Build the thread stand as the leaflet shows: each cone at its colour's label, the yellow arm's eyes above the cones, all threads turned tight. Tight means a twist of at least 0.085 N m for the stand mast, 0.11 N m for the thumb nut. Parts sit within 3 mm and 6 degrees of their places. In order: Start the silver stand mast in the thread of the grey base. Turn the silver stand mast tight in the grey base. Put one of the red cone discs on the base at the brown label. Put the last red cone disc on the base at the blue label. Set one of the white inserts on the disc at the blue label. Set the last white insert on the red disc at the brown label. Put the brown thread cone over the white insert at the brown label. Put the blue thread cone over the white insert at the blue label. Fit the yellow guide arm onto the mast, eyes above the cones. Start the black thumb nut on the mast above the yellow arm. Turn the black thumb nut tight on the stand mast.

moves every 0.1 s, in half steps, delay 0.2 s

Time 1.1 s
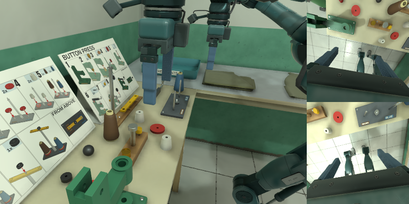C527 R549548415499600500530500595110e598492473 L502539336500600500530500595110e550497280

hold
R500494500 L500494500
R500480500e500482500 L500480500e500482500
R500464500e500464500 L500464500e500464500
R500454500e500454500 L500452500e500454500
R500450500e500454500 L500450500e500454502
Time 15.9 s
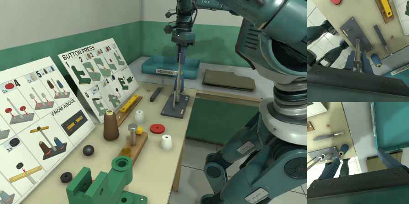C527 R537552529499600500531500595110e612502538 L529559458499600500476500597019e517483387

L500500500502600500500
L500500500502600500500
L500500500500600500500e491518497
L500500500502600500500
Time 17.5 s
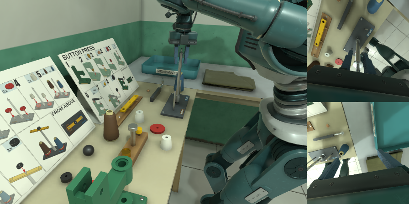C527 R537552529499600500531500595110e612502538 L529560458499600501600500503030e511494385

L502500500500474500500e504488501
L500500500500448500500
L500500500500422500500
L500500500500402500500
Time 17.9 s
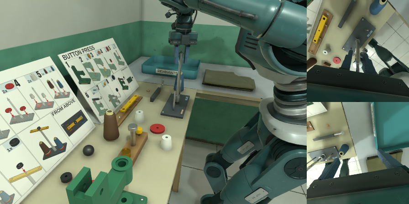C527 R537552529499600500531500595110e612502538 L529560458499600501598501522030e512492385

L500500500500392498500e511476504
L500500500500390498500
L500500500500390500500
L500500500500390500500
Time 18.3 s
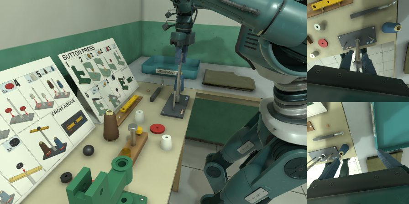C527 R537552529499600500531500595110e612502538 L529560458499600500555500584030e514488386

L500500500500390498500e515474506
L500500500500390498500
L500498500500390500500
L500498500500392500500
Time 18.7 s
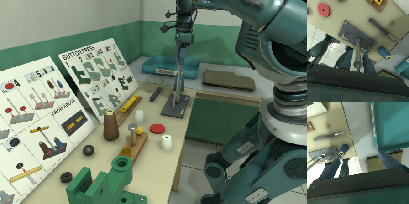C527 R537552529499600500531500595110e612502538 L529560458499600500476500597030e517483387

L500500500500390498500
L500500500500390498500e522472508
L500500500500390500500
L500500500500390500500
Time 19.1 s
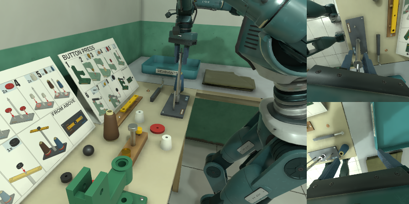C527 R537552529499600500531500595110e612502538 L529560458500600500412500548030e521477389

L502500500500392500500
L500500500500392500500
L500500500500390500500e511488504
L500500500500390498500e500500500
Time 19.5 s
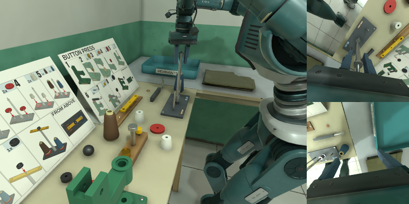C527 R537552529499600500531500595110e612502538 L529560458499600500405499469030e526472391

L500500500500392498500e500500498
L500500500500390500500e502498500
L500500500500390500500e502498500
L500500500500390498500e498502500
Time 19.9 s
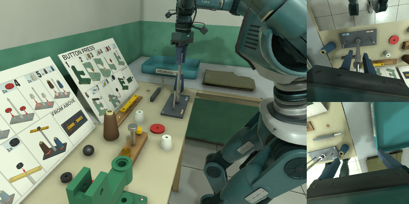C527 R537552529499600500531500595110e612502538 L529560458500600500457500409030e527471391

L500500500500390498500e498502498
L500500500500390500500e500500500
L500500500500390500500e502498502
L500500500500394500500
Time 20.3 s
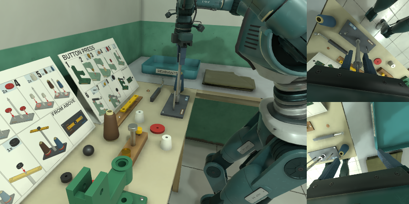C527 R537552529499600500531500595110e612503538 L529560458500600501537501407030e527471391

L500500500500410498500
L500498500500434498500
L500500500500464500500
L500500500500488500500
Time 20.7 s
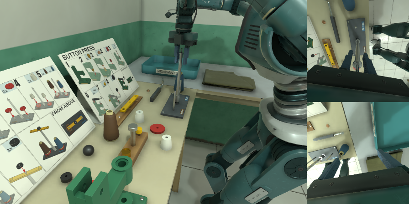C527 R537552529499600500531500595110e612502538 L530560458500600501586501450030e530468392

L500500500
L498500500500500500470
hold
hold
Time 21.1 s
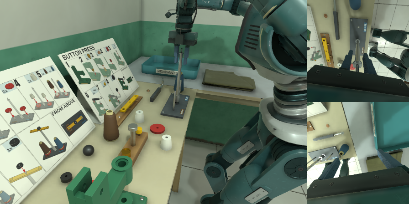C527 R537552529499600500531500595110e612502538 L529560458500600501589501455027e531468392

hold
L502500500500504500500
L502500500500526500500
L502500500500552500500
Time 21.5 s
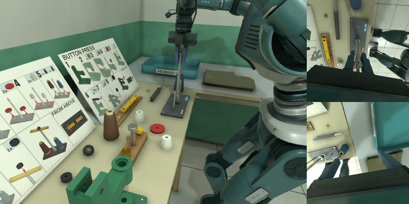C527 R537552529499600500531500595110e612502538 L529560458499600501589501454019e531468392

L502500500500580500500
L502500500500600500500
L502500500500610500500
L502500500500610502500
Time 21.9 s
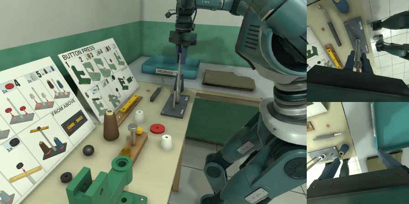C527 R537552529499600500531500595110e612502538 L529560458500600501551501414019e526472390

L502500500500610502500
L502500500500612500500
L502500500502612500500
L502500500502612500500
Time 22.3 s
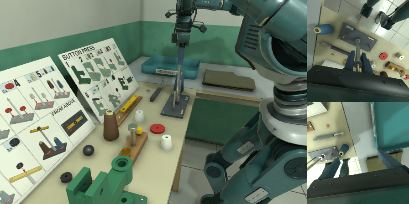C527 R537552529499600500531500595110e612502538 L529560458500600500472500404019e520479388

L502500500500610500500
L502500500500610500500
L502500500502610500500
L502500500502612500500
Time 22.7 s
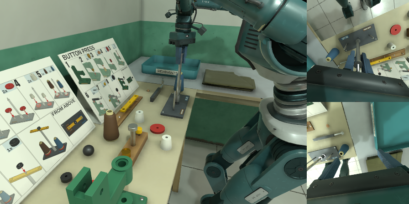C527 R537552529499600500531500595110e612502538 L529560458500600499410499456019e516485387

L502500500500612500500e491518497
L500500500500612502500
L500500500500610502500
L500500500500610500500
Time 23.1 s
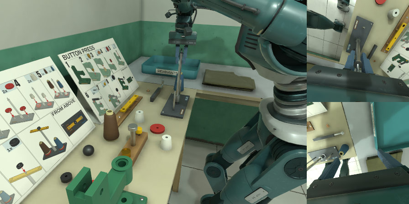C527 R537552529499600500531500595110e612502538 L529560458499600500407500537019e514490386

L500500500502610500500
L500500500502612500500
L500500500500612502500
L500500500500610502500
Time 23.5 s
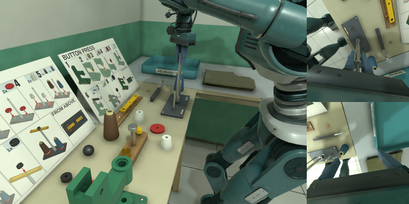C527 R537552529499600500531500595110e612502538 L529560458499600500464500593019e512495386

L500500500500610502500e495512497
L500500500500612500500
L500500500500612500500
L500500500500610500500
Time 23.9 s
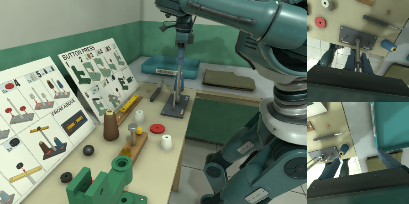C527 R537552529499600500531500595110e612502538 L529560458499600500545500589019e511498386

L500500500502610500500
L500500500502608500500e498506498
L500500500500590500500
L500500500500568500500
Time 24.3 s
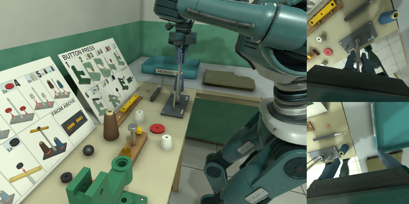C527 R537552529499600500531500595110e612502538 L529560458499600501596500529019e510501385

L500500500500538500500
hold
hold
L500500500500500500511
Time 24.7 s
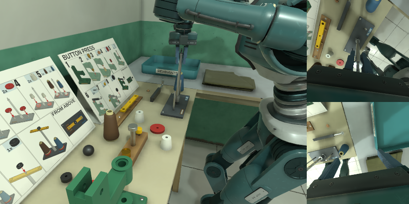C527 R537552529499600500531500595110e612502538 L529560458500600501600500497019e510501385

hold
hold
hold
L500500500500496500500
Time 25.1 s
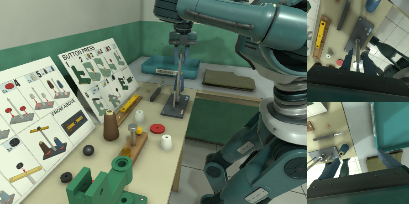C527 R537552529499600500531500595110e612502538 L529560458500600501600500497030e510501385

L500500500500474500500
L500500500500448500500
L502500500500422500500
L500500500500402500500
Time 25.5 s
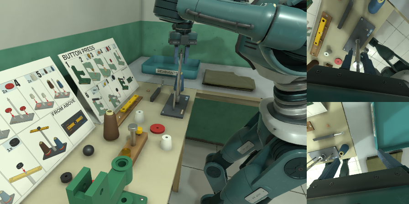C527 R537552529499600500531500595110e612502538 L529560458499600501599500516030e510501385

L500500500500392500500
L500500500500388500500
L500500500500388498500
L500500500500390498500e506478501
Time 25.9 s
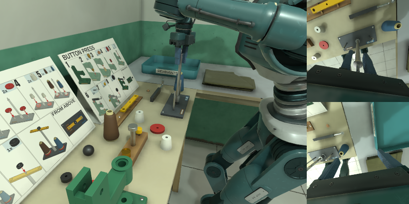C527 R537552529499600500531500595110e612502538 L529560458499600500559500581030e510499385

L500500500500390500500
L500500500500390500500
L502500500500390498500
L500500500500388498500
